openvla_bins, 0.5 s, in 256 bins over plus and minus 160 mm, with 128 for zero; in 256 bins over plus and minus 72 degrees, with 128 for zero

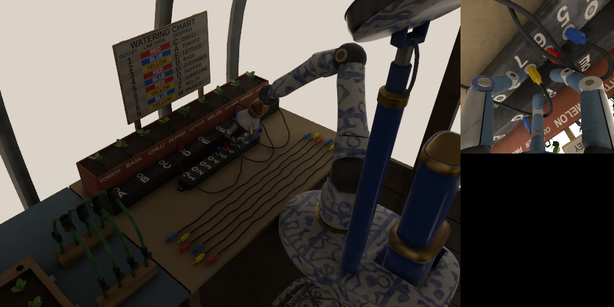R 18 -69 1649, -47 54 70, -79 -61 -6, 43, tips 0 -27 147, 25 16 146, -27 17 147. Base. Camera 1037, -1 -79 -62

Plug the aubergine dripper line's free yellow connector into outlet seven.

150 125 102 125 134 131 93 128 128 128 128 127 128 131 125 128 128 128 128
